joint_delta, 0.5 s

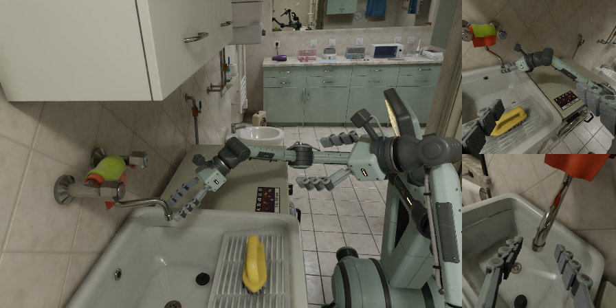R joints 92 -3 -59 54 -126 62 20, 793 176 1017, 69 47 -55, 56 -83 0, 58. L joints 93 68 -22 115 -74 88 42, 438 238 1211, 72 -56 -40, -45 -82 34, 116. Torso joints 228. Camera 516 842 1532, 15 -88 -45, -99 -14 -5

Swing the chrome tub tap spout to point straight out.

R499467497431500462473500 L498501501500501498499500
